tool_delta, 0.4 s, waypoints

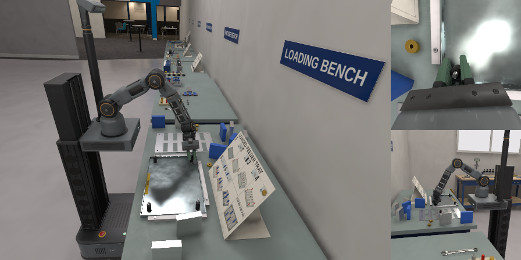R 13 746 1035, 16 80 -58, -97 0 -26, 19. Base. Camera 779, 2 47 88, 100 -4 0

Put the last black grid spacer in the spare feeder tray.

R502500498500500499515 B500500500
